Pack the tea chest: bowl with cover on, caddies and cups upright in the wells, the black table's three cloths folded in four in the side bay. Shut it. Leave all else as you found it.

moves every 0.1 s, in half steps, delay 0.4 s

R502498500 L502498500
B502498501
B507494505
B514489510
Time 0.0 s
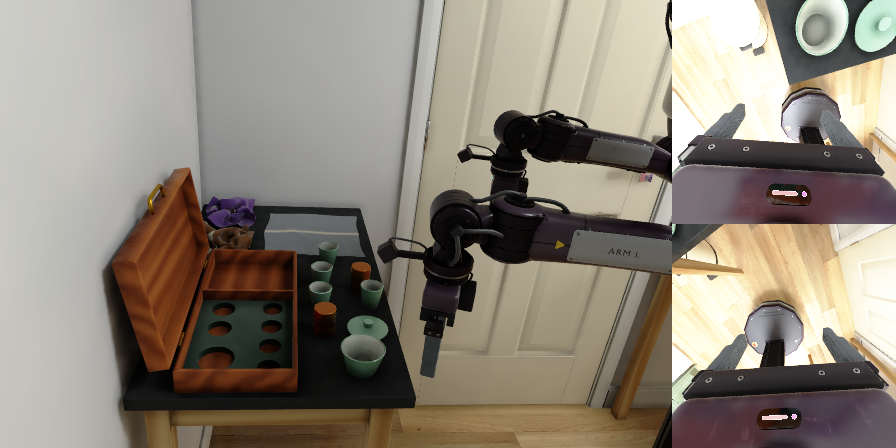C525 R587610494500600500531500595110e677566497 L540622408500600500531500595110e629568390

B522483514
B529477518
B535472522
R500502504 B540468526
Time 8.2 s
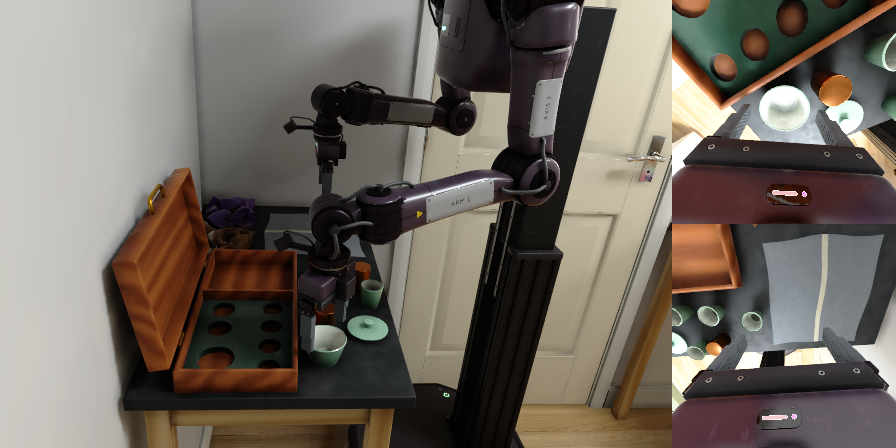C525 R497610540500600500493500600110e578566578 L499635434500600500553500585095e583567462

L502518502500500502497
L502520502
L502520500
L502514500
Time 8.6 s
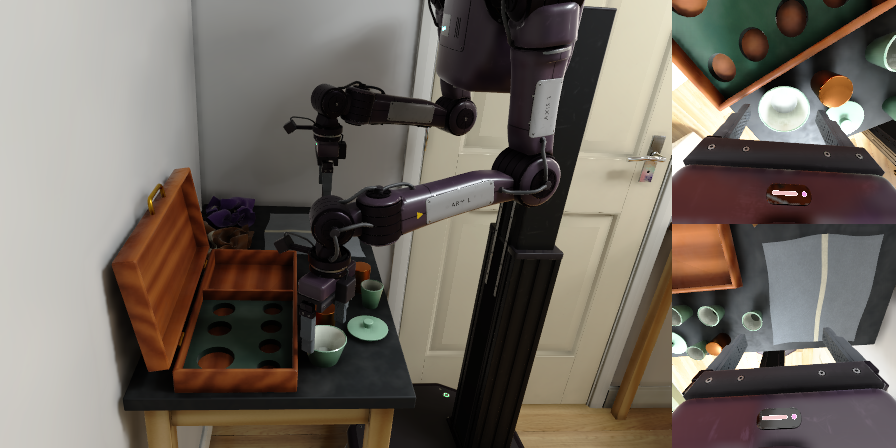C525 R497610540500600500493500600110e578566578 L499637434500600500553500585095e583567462

L500508502
L502504502
hold
hold
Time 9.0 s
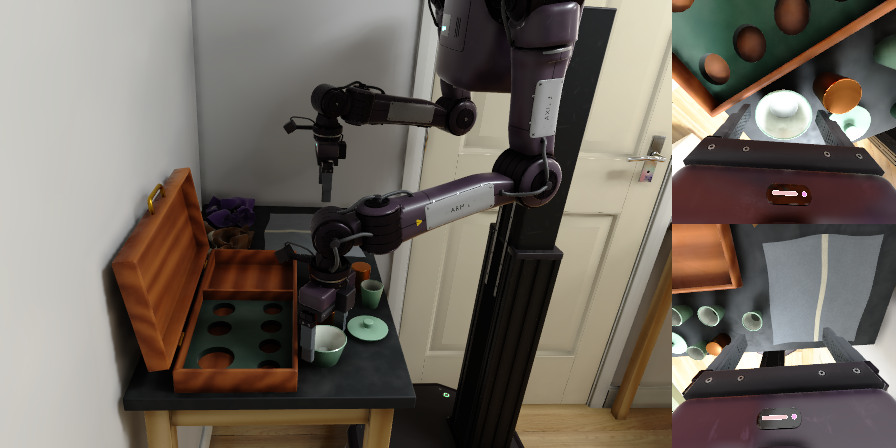C525 R497610540500600500493500600110e578566578 L499641434499600500553500585091e583567461

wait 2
L502498502500500500496
hold
L502498500500500500496
L502500500
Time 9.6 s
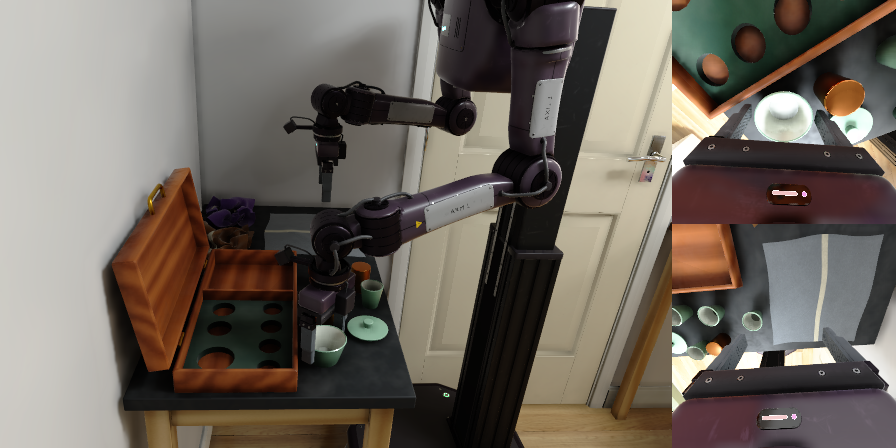C525 R497610540500600500493500600110e578566578 L499642434499600500553500585092e583567460

L502500502500500500496
hold
L502498500500500500496
hold
L500498500500500500496
hold
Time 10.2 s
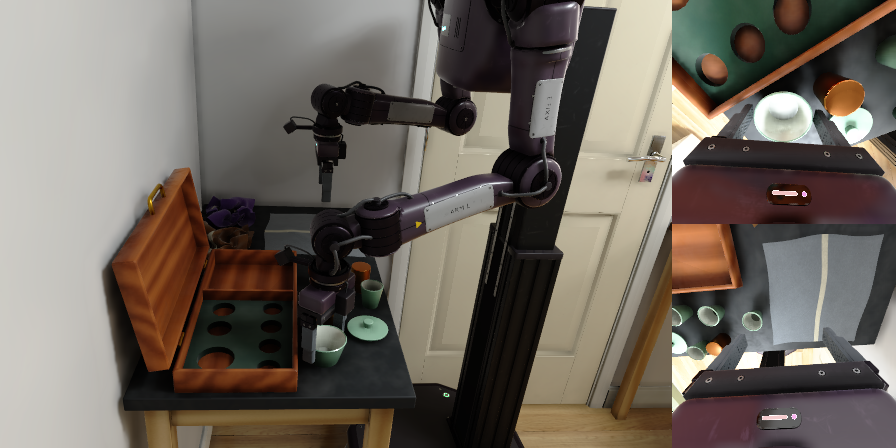C525 R497610540500600500493500600110e578566578 L499642434499600500553500585088e583567460

L502498500500500500496
hold
L502498502500500500496
hold
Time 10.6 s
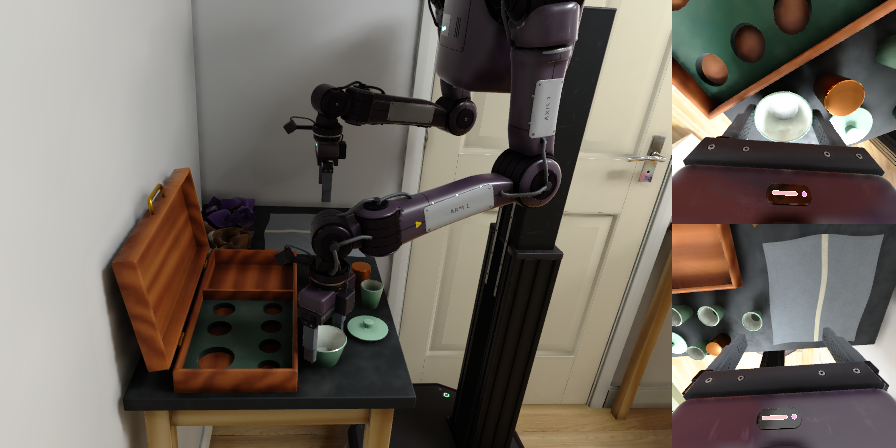C525 R497610540500600500493500600110e578566578 L499642434500600500553500585079e583567460

L502498502500500500496
L502498500500500500505
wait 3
L502490502
L502478502
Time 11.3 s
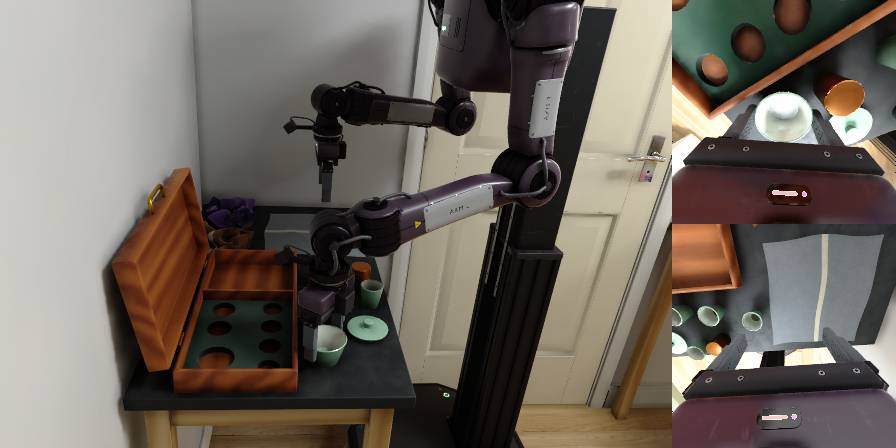C525 R497610540500600500493500600110e578566578 L499642434500600500553500585077e583567460

L502464500
L500450500
L496440500
L486440499500498500500
L466460494498490500500
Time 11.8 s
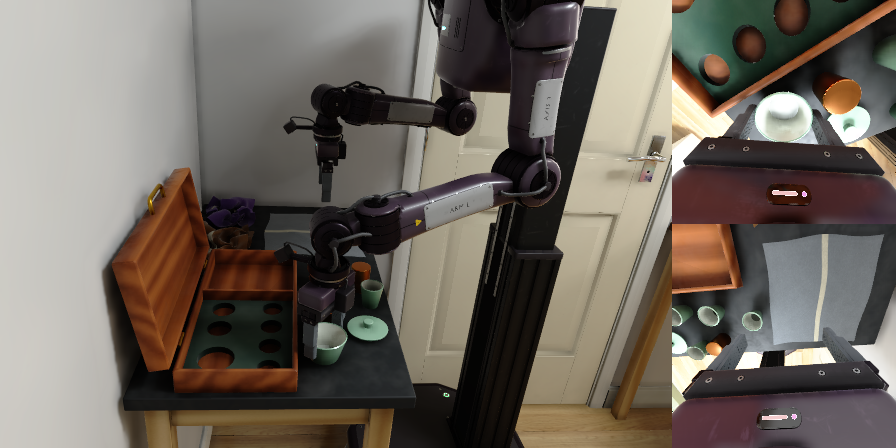C525 R497610540500600500493500600110e578566578 L499640434500600500553500585077e583567461

L447480490498482500500
L437492488500480500500
L435496488500480500500
L435498488500480502500
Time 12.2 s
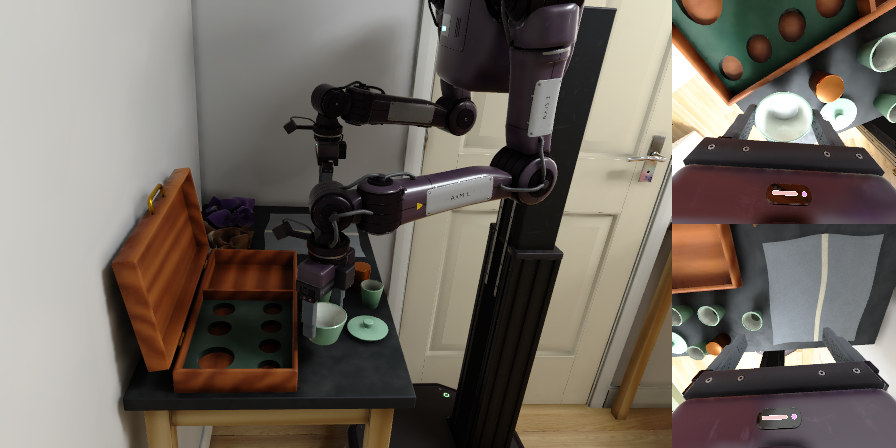C525 R497610540500600500493500600110e578566578 L498630434500600500552500585077e582567464

L437498488500480502500
L439496490500480500500
L437496490498480500500
L435496490498480502500
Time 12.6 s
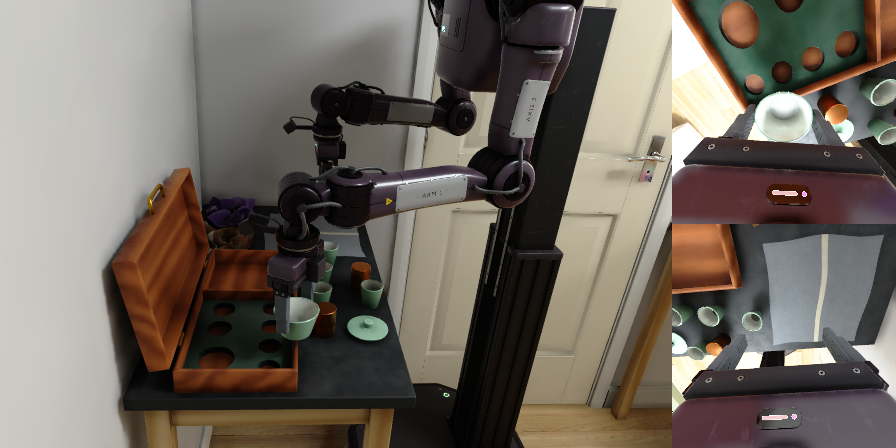C525 R496610540500600500493500600110e578566578 L486626432500600500541500591077e570567459

L437498488500480502500
L439500488500478500500
L443506490500480500500
L460522493500488502500
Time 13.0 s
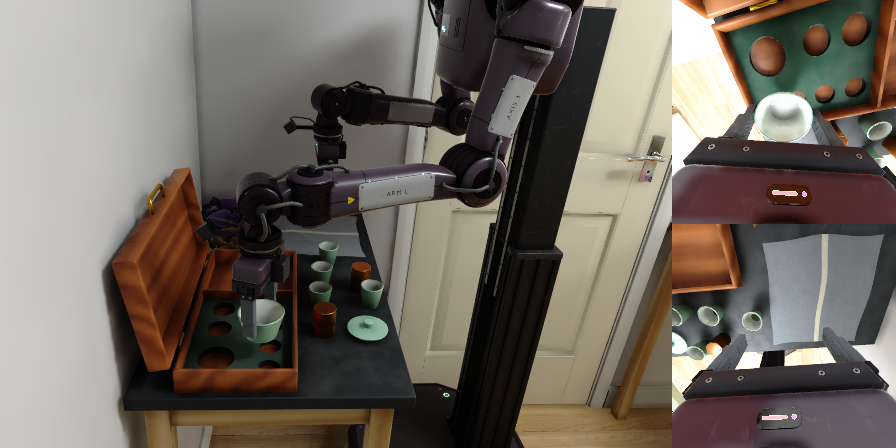C525 R497610540500600500493500600110e578566578 L469626429500600500525500597077e556565454

L482536499
L498534502
L502520502
L502508502
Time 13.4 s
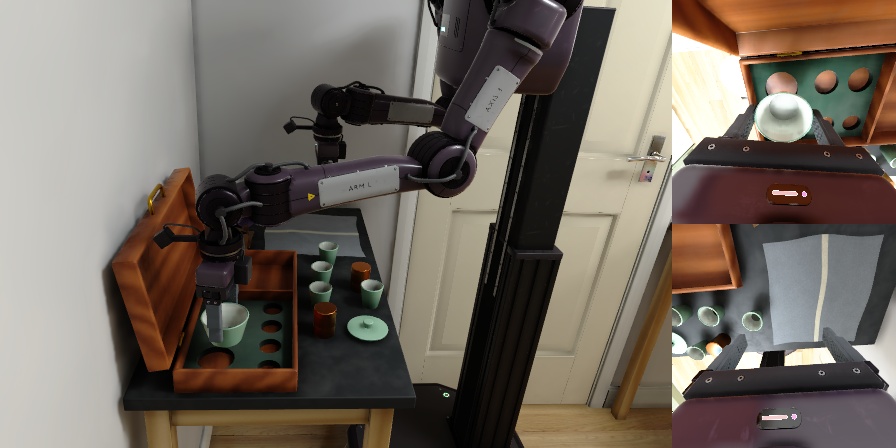C525 R496610540500600500493500600110e578566578 L455627426501600500509500600077e542559450

L502500502
hold
hold
hold
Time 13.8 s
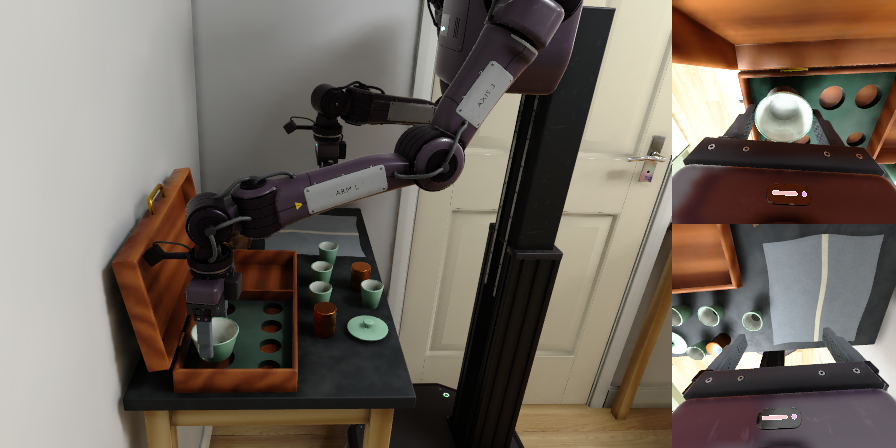C525 R497610540500600500493500600110e578566578 L453635425500600500507500600077e538557449

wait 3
L502498502
L502502502
L504506502500498500500
L504508500
L502508500
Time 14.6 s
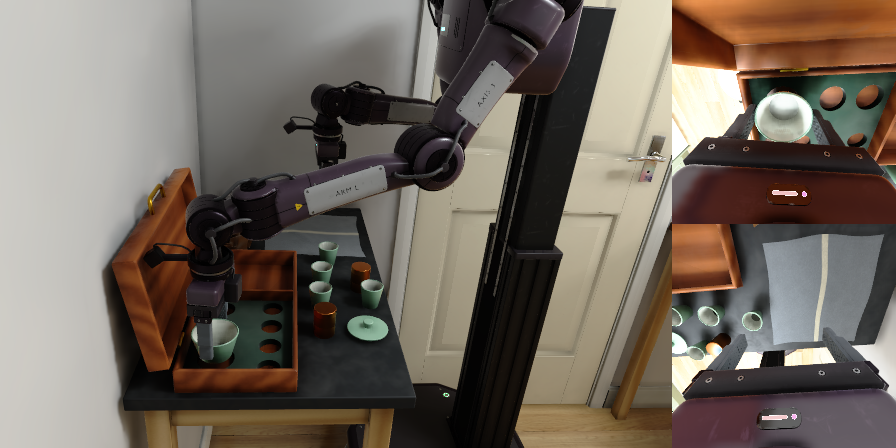C525 R497610540500600500493500600110e578566578 L453635425500600500507500600077e538557449

L502506500
L502506502
L502506502
L502506502
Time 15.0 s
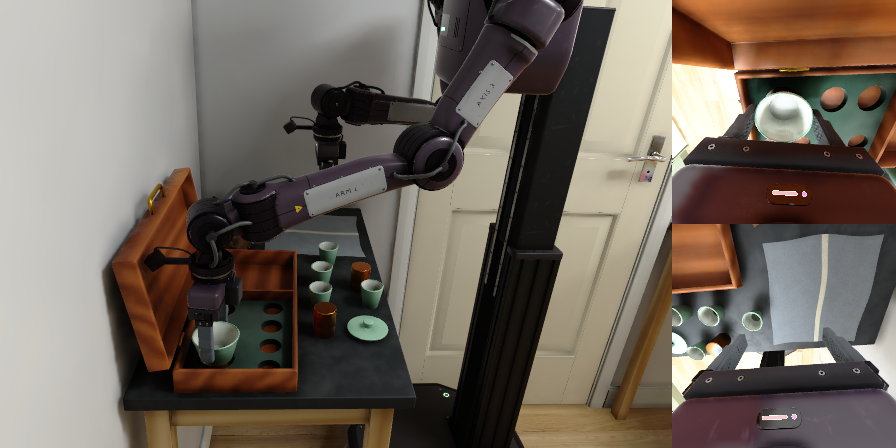C525 R497610540500600500493500600110e578566578 L453637426500600500507500600077e537557449

L504508502
L504504500
hold
hold
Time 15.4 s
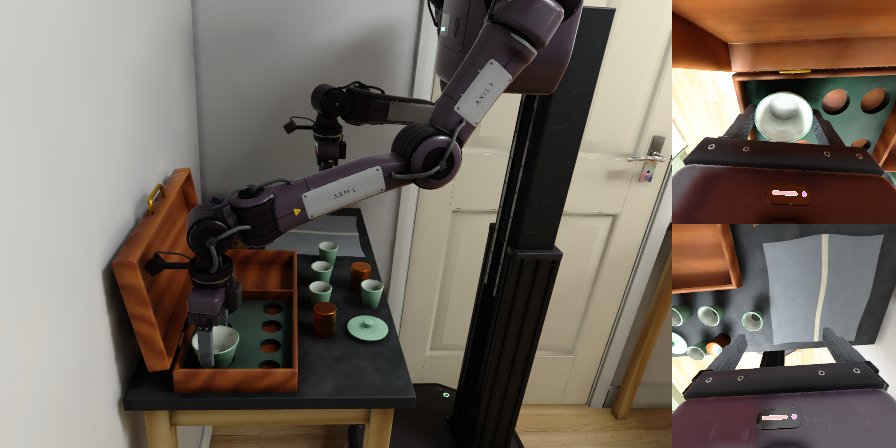C525 R497610540500600500493500600110e578566578 L453639425500600500507500600077e536556449

L502500502500500500510
L502500502500500500509
hold
hold
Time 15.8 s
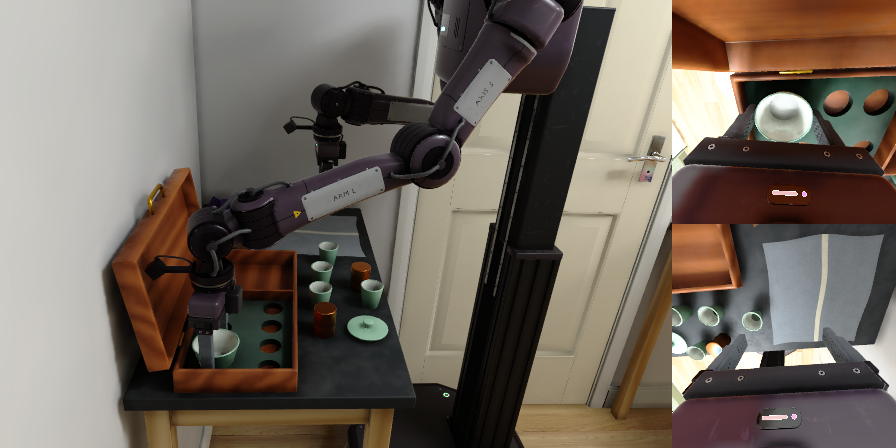C525 R497610540500600500493500600110e578566578 L453640425500600500507500600077e536556449

hold
hold
hold
hold
hold
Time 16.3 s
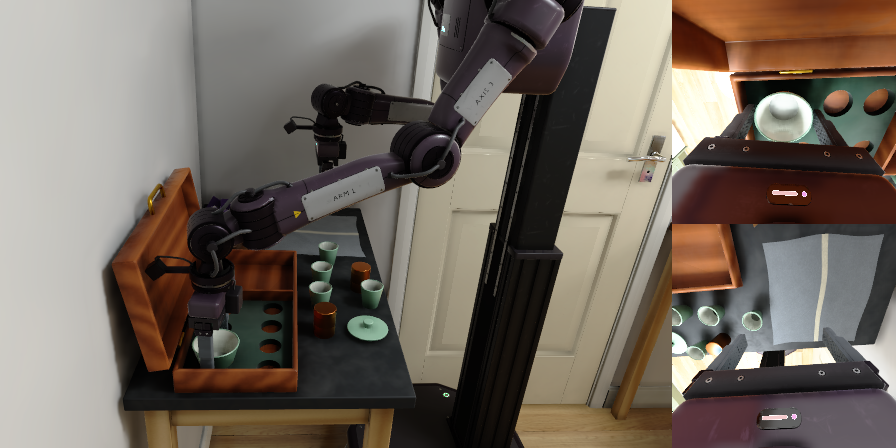C525 R497610540500600500493500600110e578566578 L453640425500600500507500600087e536556449

hold
L502488502
L504474502
L506458502
L510446503500500500496
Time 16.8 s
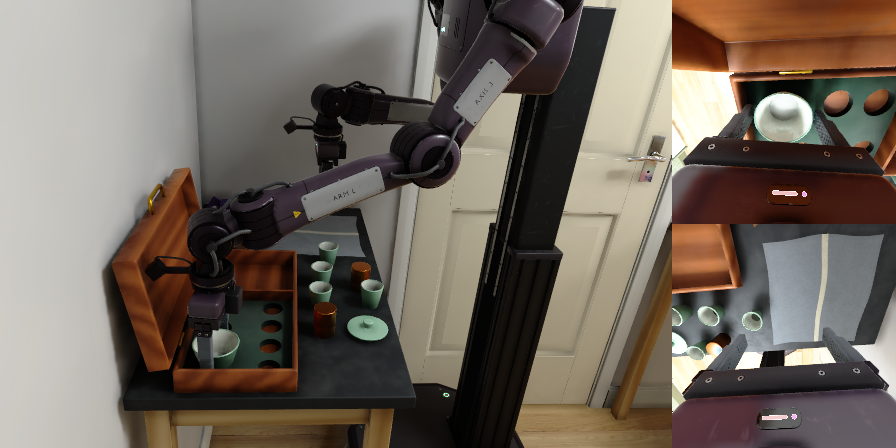C525 R497610540500600500493500600110e578566578 L453640425500600500507500600086e536556449

L527448512
L549462523500500498496
L564480528
L570492531500500500496
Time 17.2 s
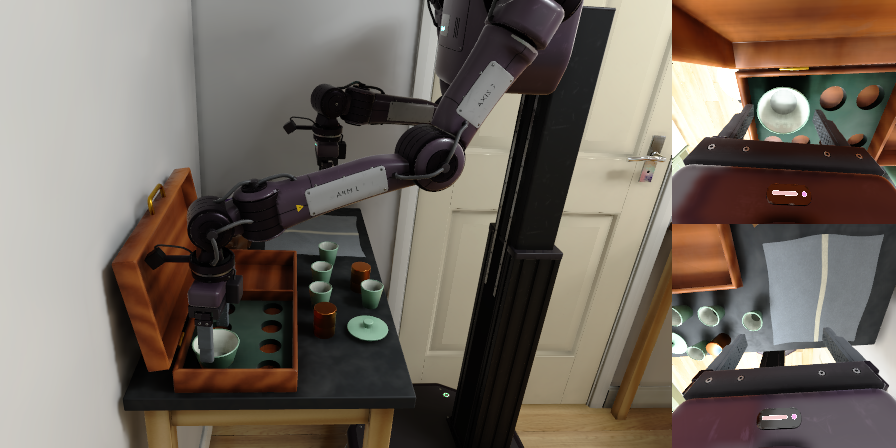C525 R497610540500600500493500600110e578566578 L453634426500600500507500600086e538557450

L572500533
L572500533500500498496
L572500533500500498500
L570500531500500500496
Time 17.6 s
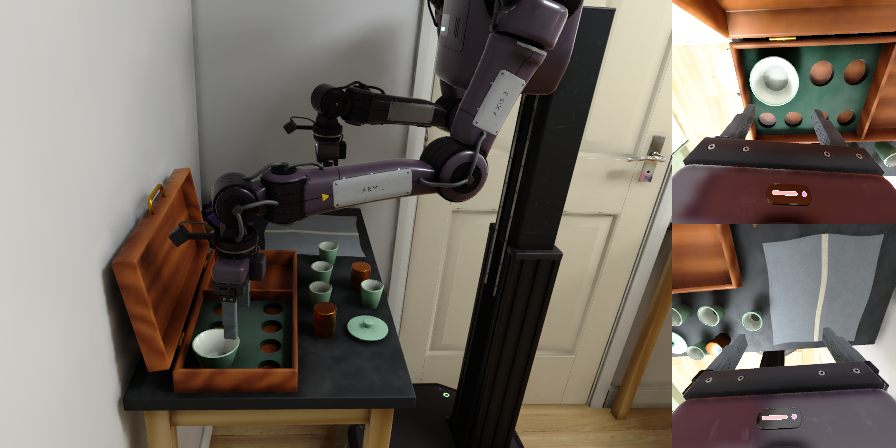C525 R497610540500600500493500600110e578566578 L464627430500600500507500600082e549563453

L572500531
L572500533500500500496
L572500533500500498496
L570500531
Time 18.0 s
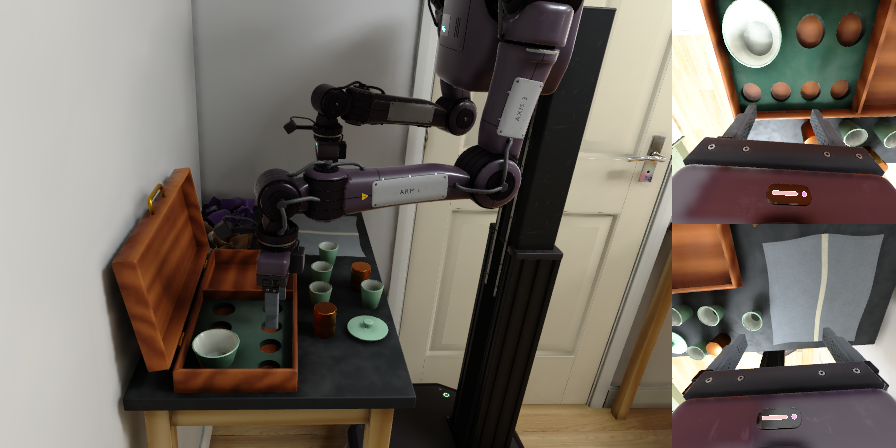C525 R497610540500600500493500600110e578566578 L477627436500600500507500600078e565567458

L570500531500500500496
L572500531
L572498531500500500496
L570500533
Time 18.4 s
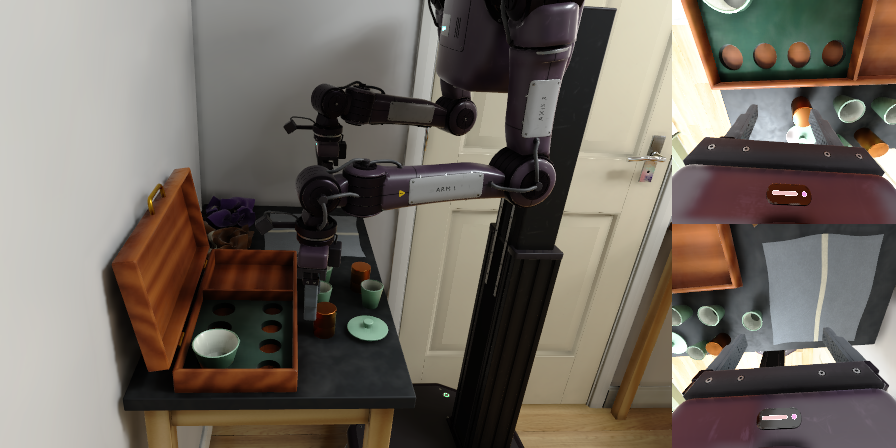C525 R497610540500600500493500600110e578566578 L495627444500600500506500600074e581567462

L566512529500500498496
L559526524
L537542517500500500496
L516552507
